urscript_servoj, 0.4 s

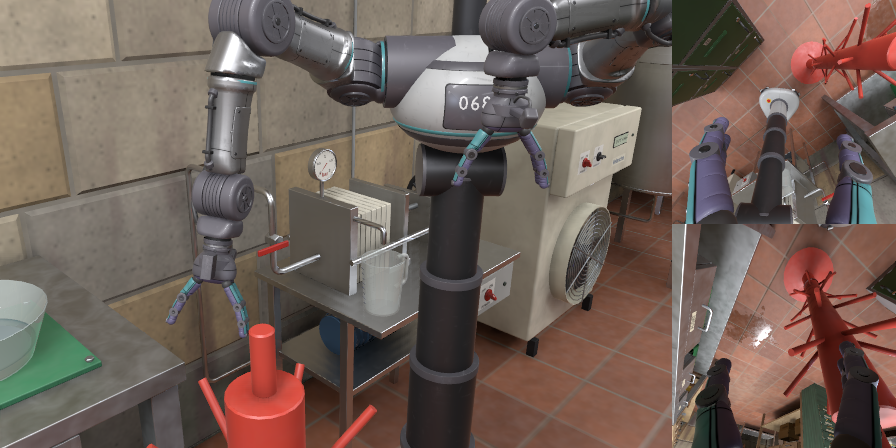R joints 123 33 -18 105 -14 4 -107, 302 -385 1057, 25 -14 -96, 12 99 -11, 83, tips 0 -50 96, 8 49 97, -8 49 97. L joints 119 4 73 83 121 81 -18, 325 -24 1265, 0 0 -100, 0 -100 0, 83, tips 0 50 96, 8 -49 97, -8 -49 97. Torso joints 566. Camera 1000 -225 1470, -93 1 -36, 1 100 0
servoj([2.1402, 0.5744, -0.3120, 1.8294, -0.2477, 0.0755, -1.8651]) # right
rq_move(0) # right
set_thumb([0.000, -0.050, 0.096]) # right
set_index([0.008, 0.049, 0.097]) # right
set_middle([-0.008, 0.049, 0.097]) # right
servoj([2.0742, 0.0779, 1.2815, 1.4447, 2.1058, 1.4188, -0.3188]) # left
rq_move(0) # left
set_thumb([0.000, 0.050, 0.096]) # left
set_index([0.008, -0.049, 0.097]) # left
set_middle([-0.008, -0.049, 0.097]) # left
set_torso([0.566])

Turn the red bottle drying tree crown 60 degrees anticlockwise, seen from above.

servoj([2.2910, 0.5547, -0.3934, 1.9279, -0.2678, 0.0445, -1.8696]) # right
set_middle([-0.008, 0.050, 0.097]) # right
